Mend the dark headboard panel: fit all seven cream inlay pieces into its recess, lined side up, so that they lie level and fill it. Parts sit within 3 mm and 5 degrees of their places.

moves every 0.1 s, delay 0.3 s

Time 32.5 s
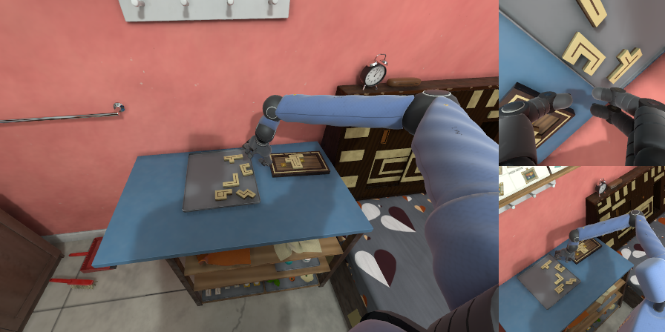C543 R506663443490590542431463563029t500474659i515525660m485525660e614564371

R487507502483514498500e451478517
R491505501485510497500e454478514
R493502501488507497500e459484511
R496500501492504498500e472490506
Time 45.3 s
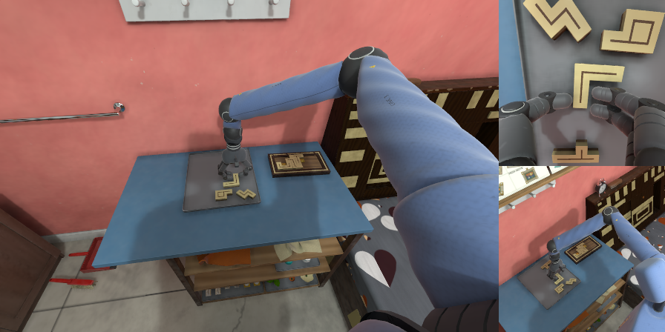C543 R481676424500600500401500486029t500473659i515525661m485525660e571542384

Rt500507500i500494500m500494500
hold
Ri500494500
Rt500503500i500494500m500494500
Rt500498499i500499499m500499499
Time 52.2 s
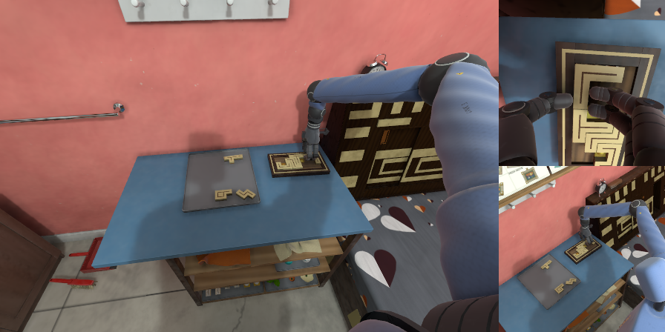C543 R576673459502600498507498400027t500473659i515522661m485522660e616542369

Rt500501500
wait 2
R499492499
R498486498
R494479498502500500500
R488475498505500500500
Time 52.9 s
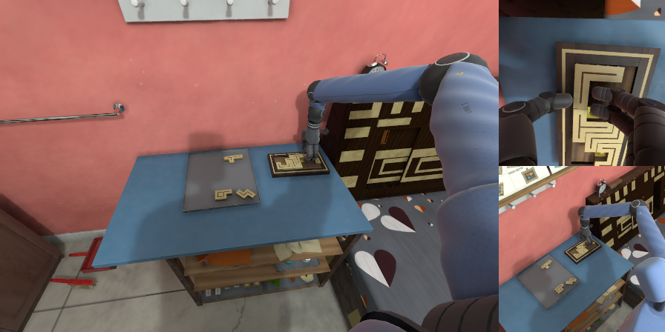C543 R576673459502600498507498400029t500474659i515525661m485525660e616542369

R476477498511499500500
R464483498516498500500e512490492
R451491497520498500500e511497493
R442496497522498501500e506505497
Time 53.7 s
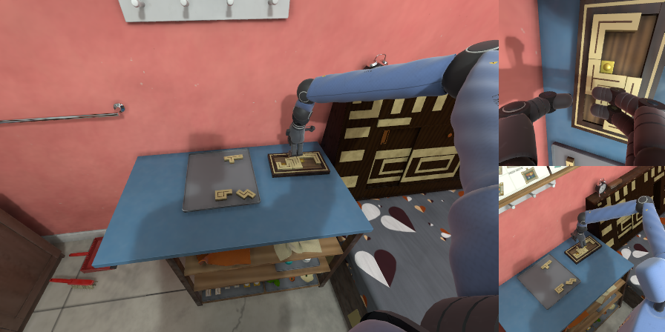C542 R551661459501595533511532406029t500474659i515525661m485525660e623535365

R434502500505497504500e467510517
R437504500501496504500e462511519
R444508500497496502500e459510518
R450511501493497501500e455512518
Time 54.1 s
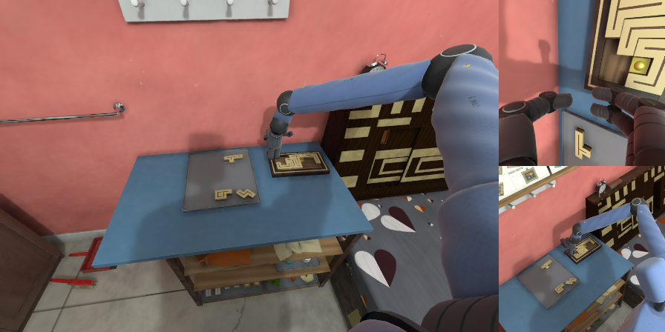C543 R522661460494587549513550414029t500474659i515525661m485525660e615538370

R456511501487498499500e448511518
R462511502482498497500e440507517
R469509502480498495500e435507515
R475507502480499494500
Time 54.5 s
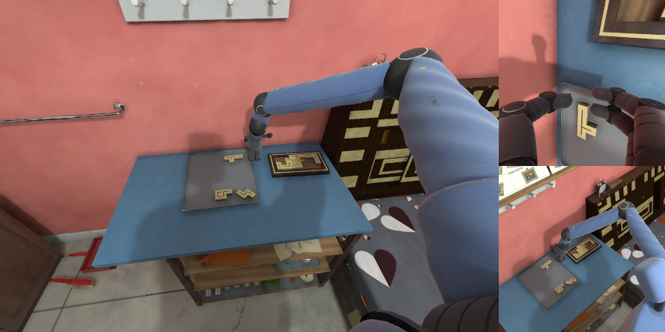C543 R499666461490590542516543411029t500474659i515525661m485525660e597541377

R482505501481500494500
R487503501484500495500
R492500500490500497500
R495499499495500498500
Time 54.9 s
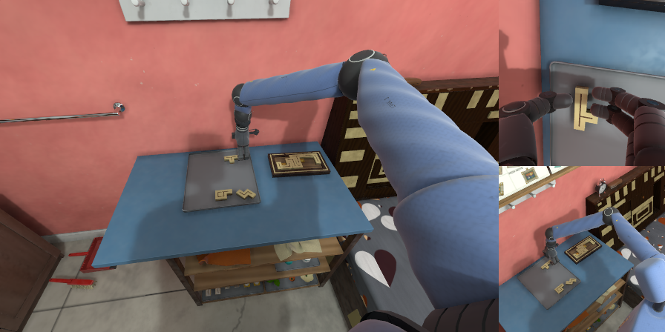C543 R487671461496599514520515403029t500474659i515525661m485525660e571544384

hold
hold
hold
hold
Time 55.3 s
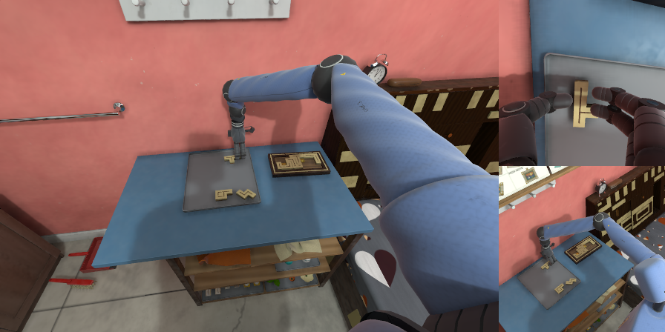C543 R484672461499600500520500402029t500474659i515525661m485525660e555547385

hold
R500499499
R500500500
R499502500
R499505499
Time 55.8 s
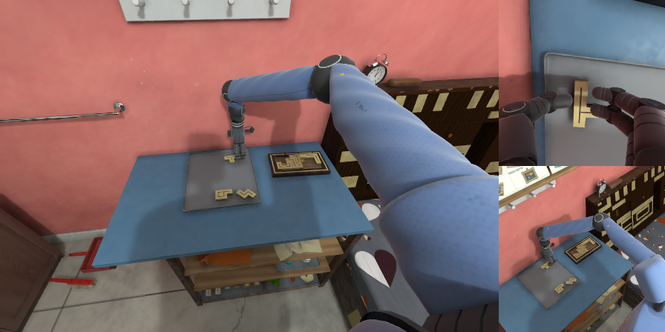C543 R484672461500600500520500402029t500474659i515525661m485525660e554547385

R499506498
R500506499
R500503499
R499501499
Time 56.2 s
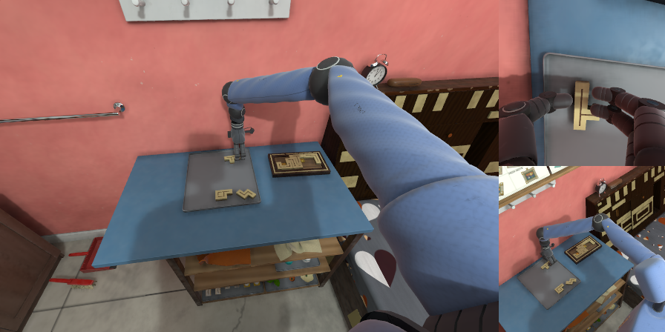C543 R484674461500600500520500402029t500474659i515525661m485525660e553548385

R499499499
hold
hold
Rt500505500i500494500m500495500
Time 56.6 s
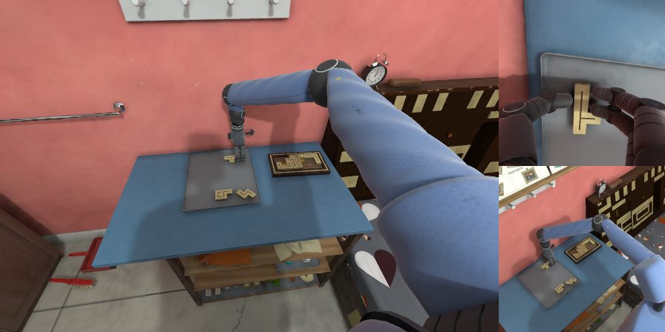C543 R484676461500600500520500402029t500474659i515525661m485525660e553549385

hold
Ri500494500m500495500
Rt500503500i500494500m500495500
Rt500503500i500494500m500495500
Rt500498500i500499500m500495500
Rt500500498i500498498m500499499
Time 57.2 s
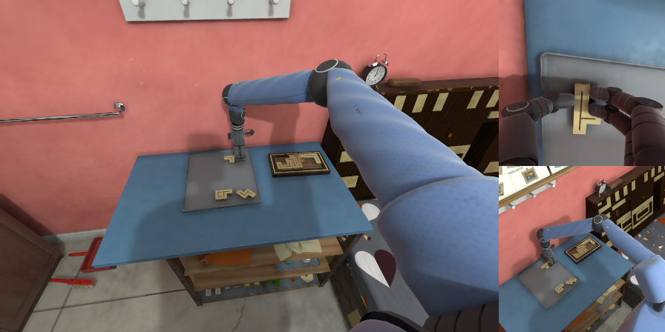C543 R484676461500600500520500402020t500478659i515519661m485521660e553549385

Rt500503497i500497497m500498498
Rt500505497i500496498m500498498
Rt500506497
Ri500495498m500497498
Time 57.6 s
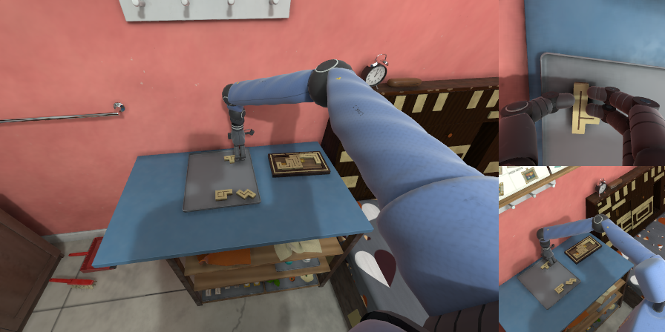C543 R484676461500600500520500402018t500477659i515517661m485517661e553549385

Rt500506498
hold
hold
R500495499
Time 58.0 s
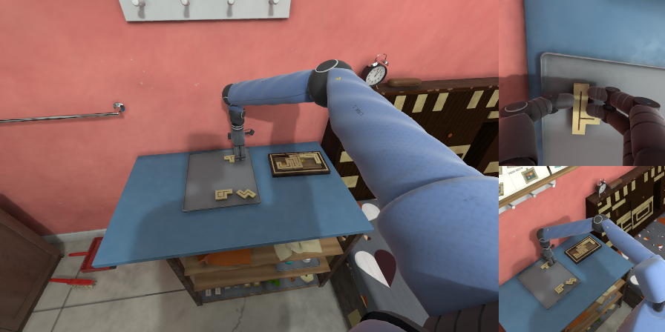C543 R484676461500600500520500402018t500478659i515517660m485518660e553549385

R500490498
R502484498500503500500
R505481497500506500500
R512483495499513500500
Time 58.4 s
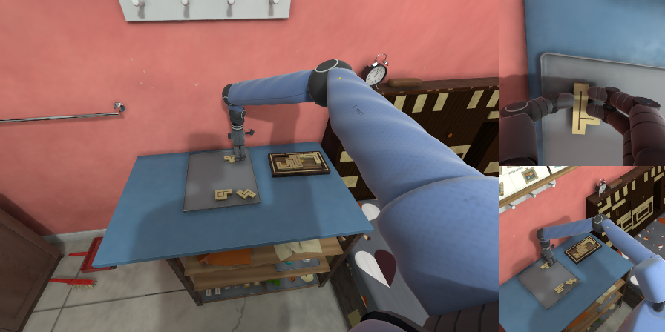C543 R484675461500600500520500402017t500478659i515517660m485518660e553549385

R520487494499521500500
R528492492499529500500
R534497491499536499500e533507499
R538499490499541499500
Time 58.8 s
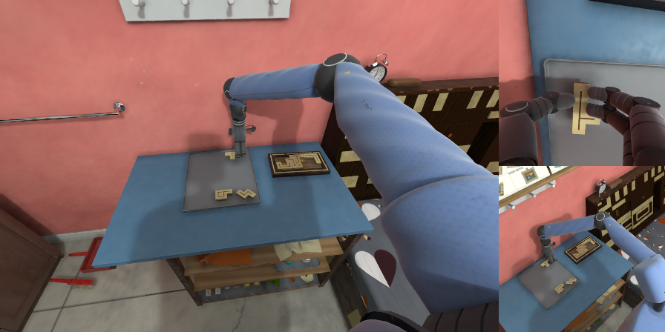C543 R487669461500600500510500400017t500478659i515517660m485518660e558546385

R540498489499544500500
R544499488500547500500
R547498487499549500500
R547498487499550500500e543512489
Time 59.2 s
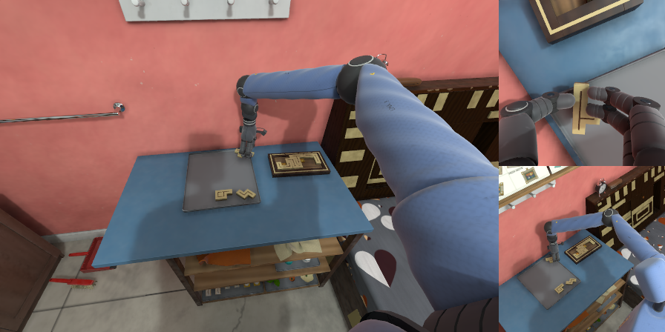C543 R501667457500600500459500409017t500478659i515517660m485518660e574547383

R547499487499551500500e541510488
R546498488499550500500e539512487
R545498488499549500500e538509484
R543499488499547499500
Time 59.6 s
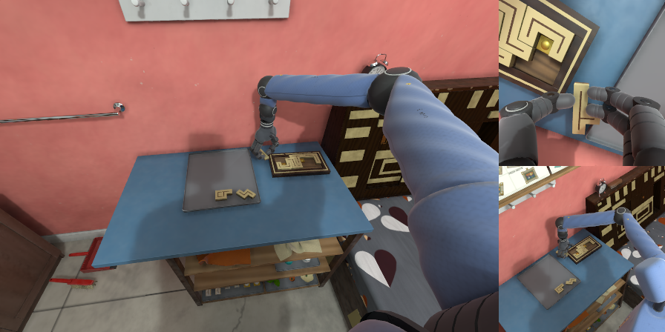C543 R521667452500600500409500459017t500478659i515517660m485518660e595552378

R541497489499545500500
R539499489499542500500e522466489
R537499490499539500500e516453491
R536496490499539499500e519470489
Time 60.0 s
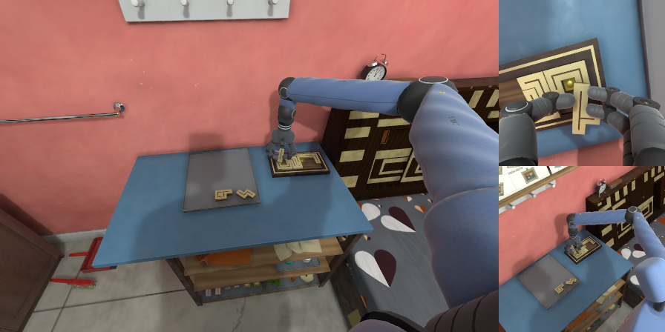C543 R540667448500600501405500532017t500478659i515517660m485518660e613556371

R534497490499534500500
R527498493500528500500
R523500494500524500500
R518500494499520500500
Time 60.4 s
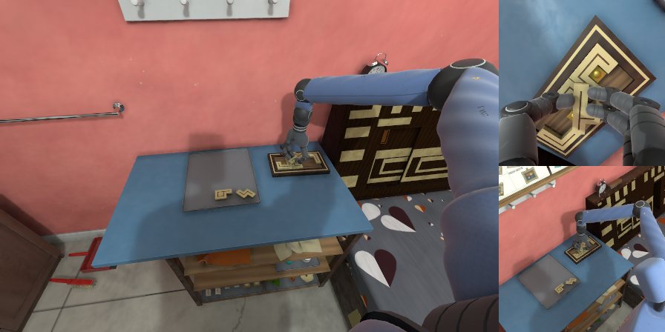C543 R556667444500600500439500579017t500478659i515517660m485518660e623544366

R515498495500517499500
R511498496500513499500e507502496
R509499496500510500500e504501497
R506500497500507500500
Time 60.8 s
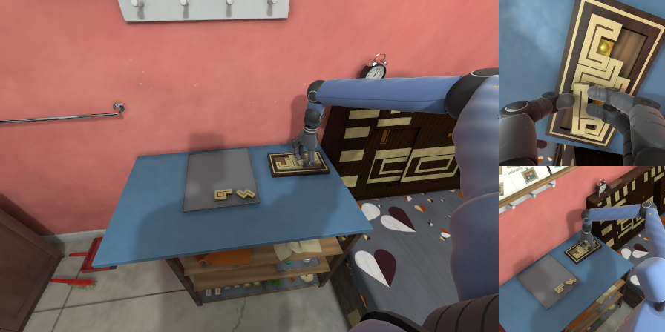C543 R566668441500600500473500596017t500478659i515517660m485518660e631548361

R504500498500505500500
R502499499500503500500
hold
hold
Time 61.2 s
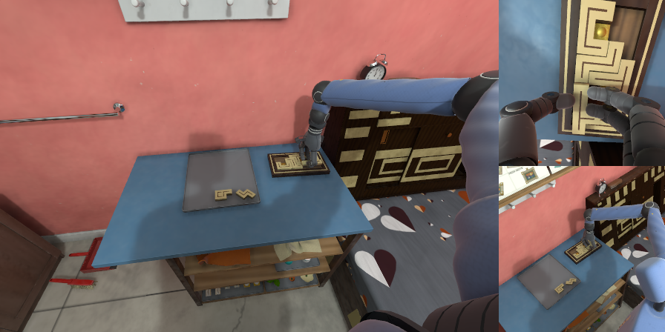C543 R571668440500600500489500599017t500478659i515517660m485518660e634548359

hold
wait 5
R500498498500501499500
R500499498499501498500e491496506
R499499499498500498500e488494508
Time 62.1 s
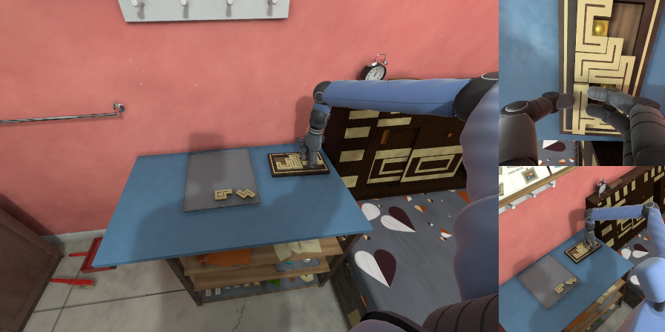C543 R572668440500600500492500600017t500478659i515517660m485518660e635548358

R499499500e491494506
R500501498e495498503
R500501498
R500502498
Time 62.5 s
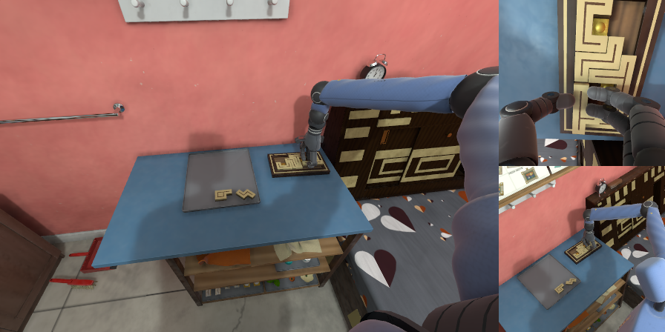C543 R572668440502600498492502600017t500478659i515517660m485518660e632546360

R499502499
R499503499
R499503499
R499502499
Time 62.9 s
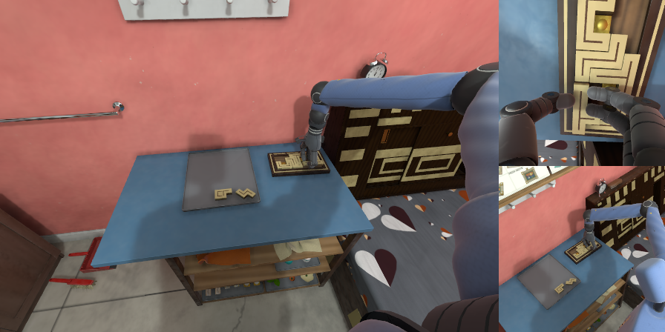C543 R572669440502600498492502600017t500478659i515517660m485518660e632544360

R499501499
R500500499
hold
hold
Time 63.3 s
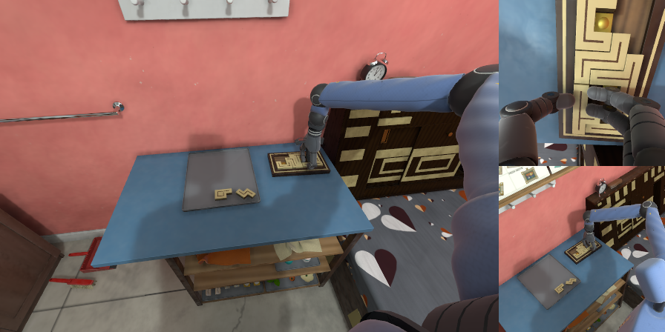C543 R572671440502600498492502600017t500478659i515517660m485518660e631545361

hold
Rt500503498i500498499m500498499
Rt500501500i500499500m500499500
Rt500498500i500502500m500502500
Rt500497500i500503500m500503500
Rt500495500i500506500m500505500
Ri500507500m500506500
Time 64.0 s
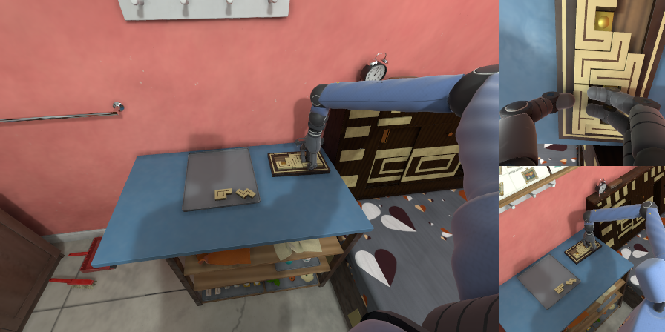C543 R572671440502600498492502600018t500478659i515517661m485518660e631546361

Ri500505500
Rt500500499
hold
hold
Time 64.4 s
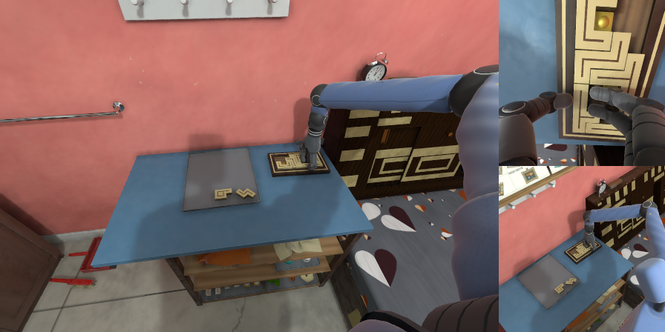C543 R572671440502600498492502600027t500473659i515523661m485522660e631546361

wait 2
R499493499
R498487498
R495480497502500500500
R490477494504500500500
R479479489508500500500
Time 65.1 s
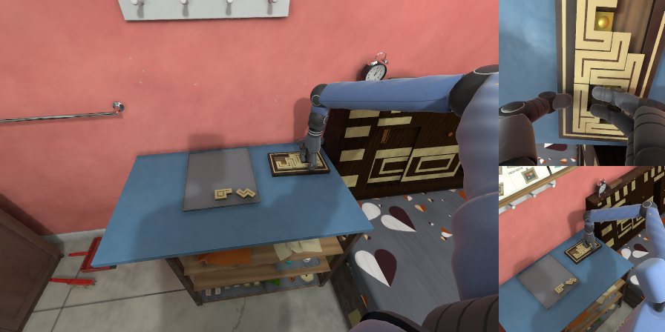C543 R572670440502600498492502600029t500473658i515525661m485525660e631545361

R467484483513499500500e510494492
R455491479517499500500
R447496475519499502500
R441500472518499504500e500509501
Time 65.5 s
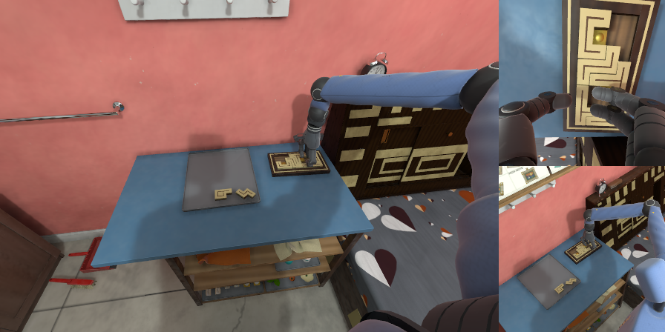C543 R567662438502600505492496600030t500473658i515525661m485525660e635542358

R438500471517499505500e492510507
R435499471515498506500e484511513
R434500470511498506500e477511516
R436499471505498506500e470507520
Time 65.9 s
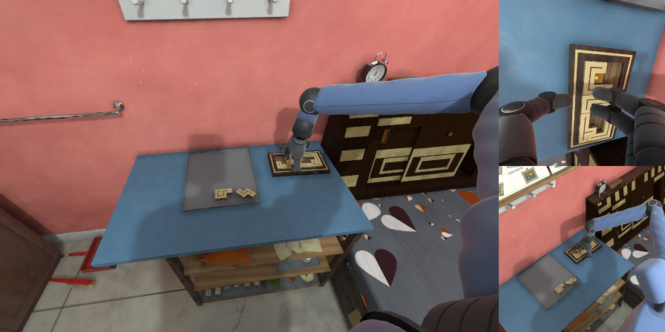C542 R545660429500595531491469595030t500473658i515525661m485525660e637543357

R438499473501497505500e466506521
R442502475498497505500e465507521
R447505477496498504500e464507519
R452507480493498502500e462505518
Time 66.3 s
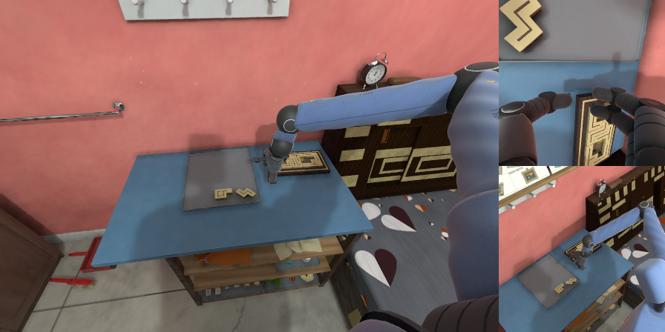C542 R517660417492588546492453588030t500473658i515525661m485525660e625545365

R456510482489498499500
R461511485486499497500
R467512488484499495500
R474510491483499494500
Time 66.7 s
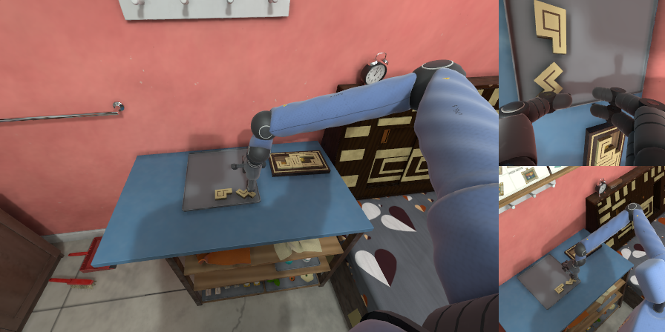C542 R494663408486590541492458590030t500473658i515525661m485525660e608547374

R479507493483499493500
R485504495485500493500
R489503497488500494500
R493502498493500497500
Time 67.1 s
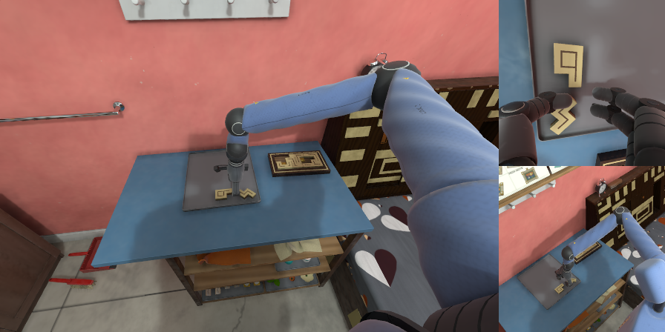C543 R480669402492598519488480597030t500473658i515525661m485525660e589549381

R496500498497500498500e489498502
R499499498499500499500e494496501
hold
hold
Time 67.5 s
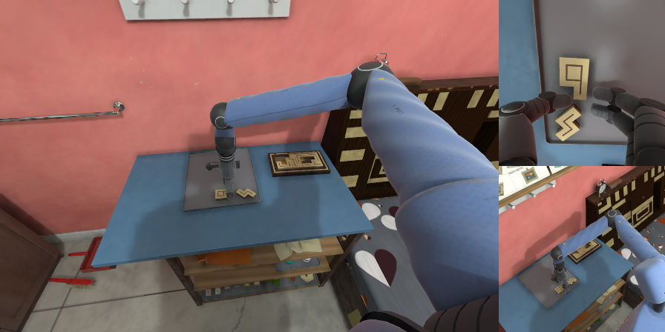C543 R476671400499600501487499599030t500473658i515525661m485525660e577550383

hold
hold
R499499499
R499500499
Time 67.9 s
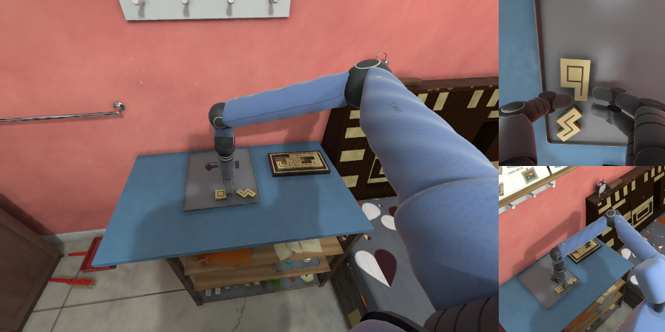C543 R475671400500600500487500599030t500473658i515525661m485525660e575549384

R499503499
R499506499
R500507498
R500506498
R499505499
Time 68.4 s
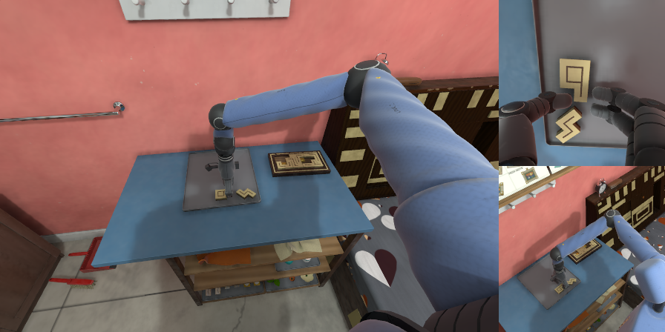C543 R475672400500600500487500599030t500473658i515525661m485525660e575550384

R499503499
hold
hold
hold
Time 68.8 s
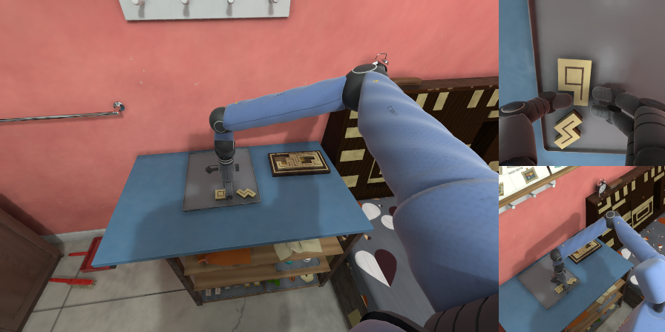C543 R475675400500600500487500599030t500473658i515525661m485525660e575552384

Rt500506500i500494499m500495500
hold
Rt500505500m500495500
Rt500503500i500495500m500495500
Rt500502500i500495500m500495500
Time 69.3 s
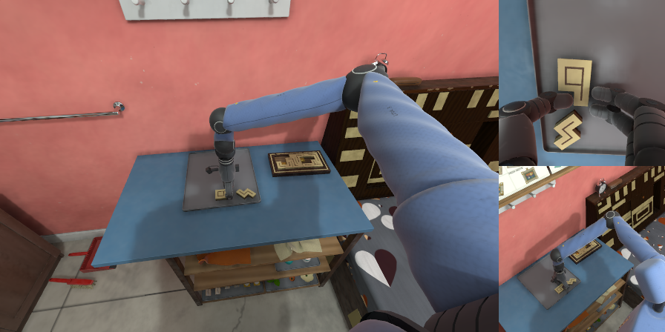C543 R475676400500600500487500599024t500476658i515523660m485523660e575552384

Rt500498500i500501500m500499500
Rt500501498i500499499m500499499
Rt500503497i500498498m500498498
Rt500502499i500499499m500499499
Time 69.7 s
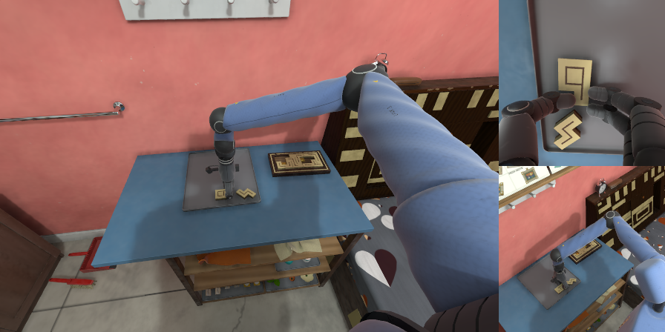C543 R475675400500600500487500599018t500478659i515518660m485518661e575552384

Rt500503499i500497499m500497499
Rt500504499m500496499
Rt500504498i500496499
Rt500505498
Rm500495498
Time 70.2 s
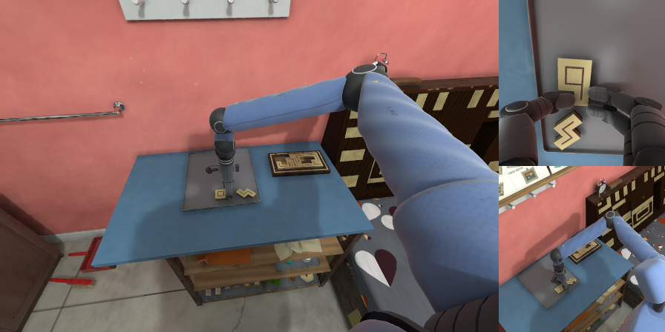C543 R475675400500600500487500599018t500478659i515518660m485518660e575552384

Ri500496498
hold
hold
R499500499
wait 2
R499495499
R499490499
R500484499
R500481499
R499482499
R500486499
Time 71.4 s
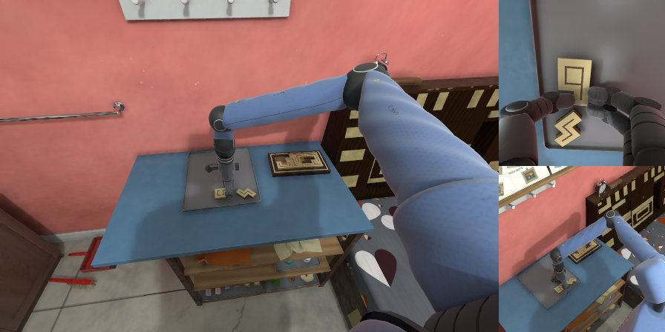C543 R475673400500600500487500599018t500478659i515518660m485518660e575551383

R503492502
R508497506e507496499
R518499514
R528498522500501500500
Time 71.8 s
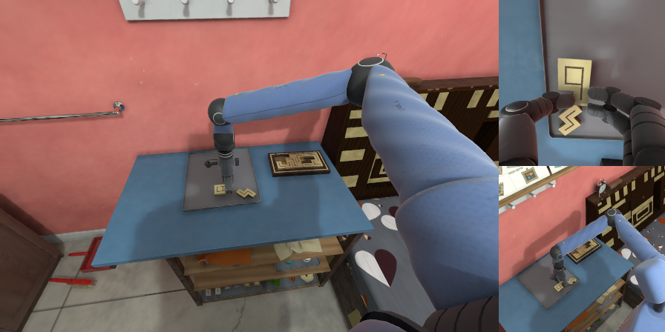C543 R476667400500600500487500599018t500478659i515518660m485518660e576548383

R538499529
R544499534e532497492
R549499538501501500500e530497492
R551498540e531498491
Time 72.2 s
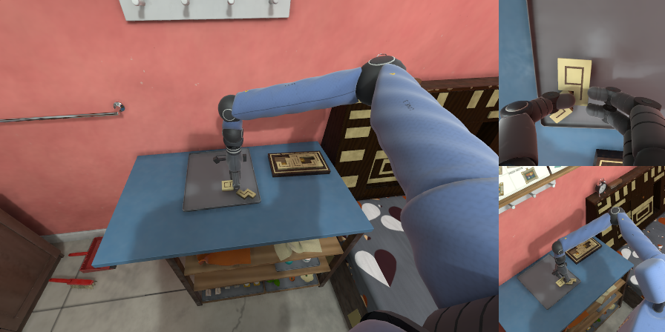C543 R485667408500600500488500599018t500478659i515518660m485518660e582547382

R552497542501501500500e528498491
R552500540e523502492
R550497540501501499500e517500494
R547498537501502499500e514502495
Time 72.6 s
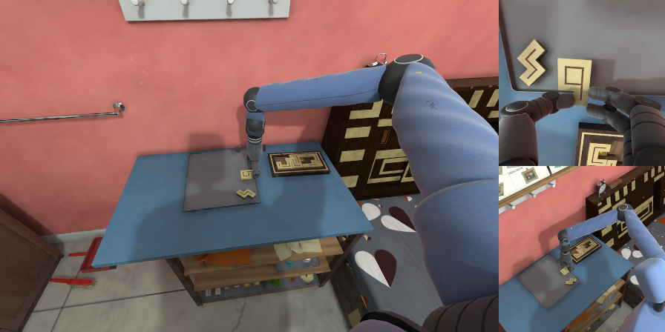C543 R507667425500600500489500599018t500478659i515518660m485518660e596544378

R543499533e510501496
R539499530
R533497526
R529498522501501500500
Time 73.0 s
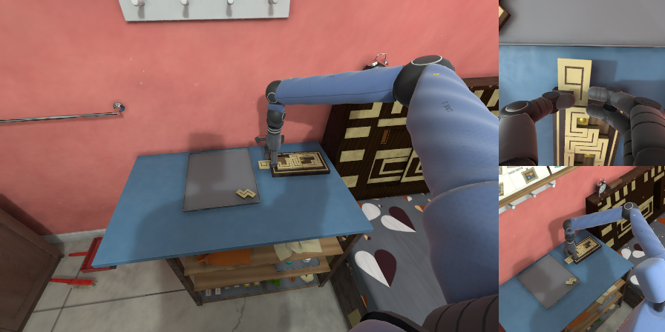C543 R528667442500600500491500600018t500478659i515518660m485518660e604544375

R523499517
R518500513
R512500509
R508500506
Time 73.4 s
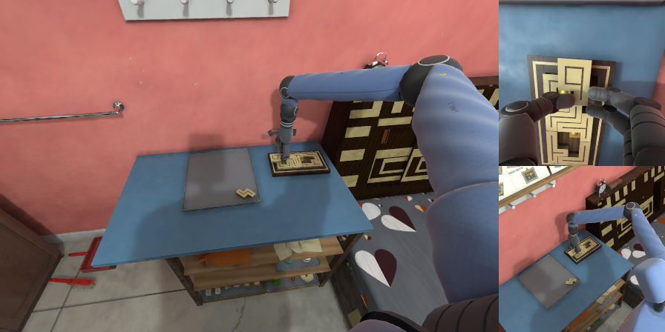C543 R542667453499600500492500600018t500478659i515518660m485518660e608544374

R505499503e495499502
Re494500502
hold
R499498499
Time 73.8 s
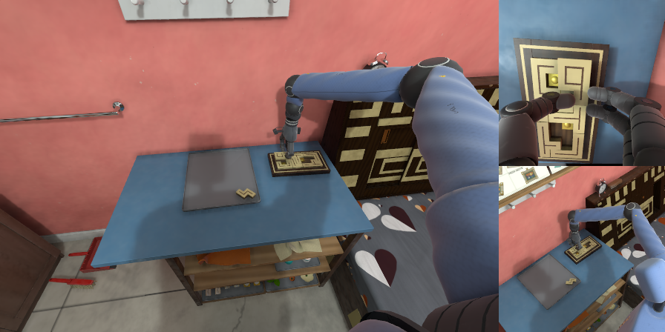C543 R548667457500600500492500600018t500478659i515518660m485518660e608545373

hold
hold
hold
hold
hold
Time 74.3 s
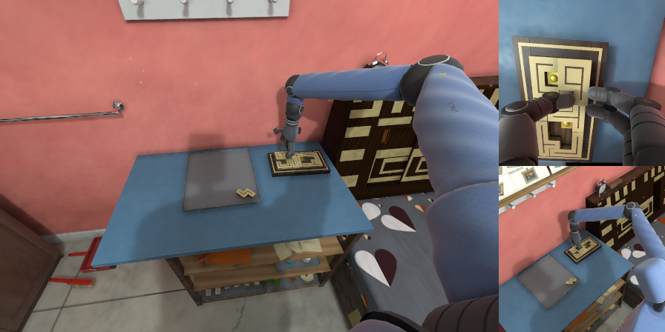C543 R548667457500600500492500600018t500478659i515518660m485518660e608544373

hold
hold
hold
R500497499
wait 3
R499498498499500500500
R499499498498500499500
R499499498498500499500
R499500498t500506497m500496499
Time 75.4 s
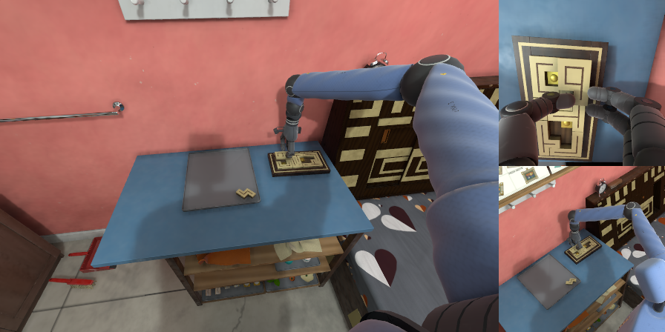C543 R548667458500600500492500600018t500478659i515518660m485518660e608544373

R500501498
R500502499
R500503499
R499503498
